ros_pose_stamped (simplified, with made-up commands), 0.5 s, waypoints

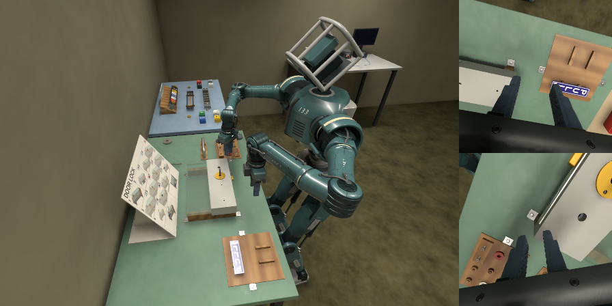R 407 -119 137, 1 1 -100, 72 70 1, 23. L 355 251 226, 0 0 -100, 0 100 0, 42. Base. Camera 531 905 887, -10 -80 -59, -99 14 -1
right_pose: {position: {x: 0.4074, y: -0.1188, z: 0.1365}, orientation: {x: 0.389, y: 0.921, z: 0.005, w: 0.005}}
right_gripper: {position: 0.0226}
left_pose: {position: {x: 0.3545, y: 0.2508, z: 0.2261}, orientation: {x: -0.001, y: 1.000, z: -0.001, w: 0.002}}
left_gripper: {position: 0.0425}
base: {forward: 0.0000, left: 0.0000, turn_left: 0.000}

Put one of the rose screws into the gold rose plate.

right_pose: {position: {x: 0.3600, y: -0.2155, z: 0.1108}, orientation: {x: 0.657, y: 0.754, z: 0.005, w: 0.002}}
left_pose: {position: {x: 0.3544, y: 0.2506, z: 0.2262}, orientation: {x: -0.001, y: 1.000, z: -0.001, w: 0.002}}
base: {forward: -0.0001, left: 0.0001, turn_left: 0.000}
